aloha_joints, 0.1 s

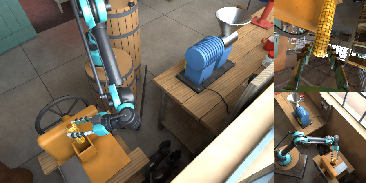R joints -27 41 128 -72 110 97, 865 36 956, 9 -95 -30, 100 10 0, 44. Camera 1171 380 1621, -62 -12 -78, -12 99 -6
[-0.468, 0.719, 2.229, -1.249, 1.922, 1.685, 0.38]

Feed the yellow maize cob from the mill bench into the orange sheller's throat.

[-0.465, 0.771, 2.298, -1.289, 1.923, 1.670, 0.30]
